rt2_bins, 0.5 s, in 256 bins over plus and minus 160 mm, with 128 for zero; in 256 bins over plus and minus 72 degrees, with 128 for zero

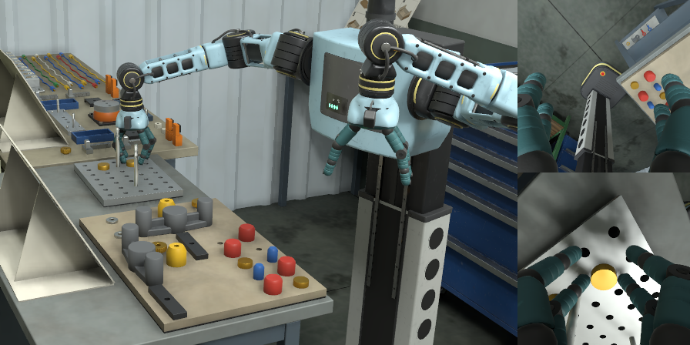R 250 -650 43, -3 3 -100, -64 77 4, 44, tips 19 -30 131, 19 30 131, -19 24 135, -19 -24 134. L 433 316 334, 0 0 -100, 57 -82 0, 112, tips 19 66 131, 19 -66 131, -19 -66 131, -19 66 131. Base. Camera 1522 1199 831, -64 -68 -35, -74 67 5

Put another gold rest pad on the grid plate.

0 129 129 197 128 128 128 165 128 132 128 128 124 128 128 130 126 128 126 126 128 128 128 128 128 128 0 128 128 128 128 128 128 128 128 128 128 128 128 128 128 128
